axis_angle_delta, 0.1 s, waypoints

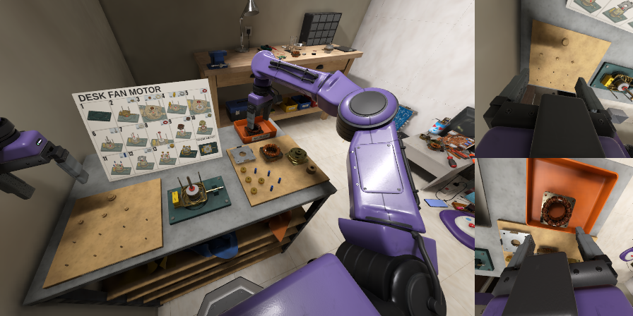R 625 -340 103, 0 0 -100, 33 -95 0, 84. L 479 270 177, 0 0 -100, 0 -100 0, 94. Base. Head -23 46. Camera 125 -31 477, 64 -27 -72, -39 -92 0

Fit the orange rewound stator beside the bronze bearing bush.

right position: -9.7 0.8 0.4; rotation: 0.00 0.00 1.00 48.6
left position: -0.1 -0.1 0.1; rotation: 0.45 -0.89 -0.08 0.1
base: 0.0 0.0 0.0
head: 0.9 0.1
